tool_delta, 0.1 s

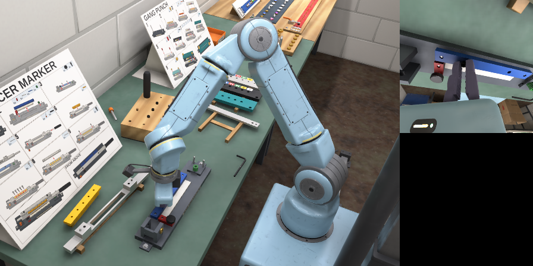R -30 817 738, 0 100 0, -8 0 100, 8. Base. Camera 1717, 5 62 78, 100 -9 0

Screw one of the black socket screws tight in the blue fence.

R498500500500500549492 B500500500
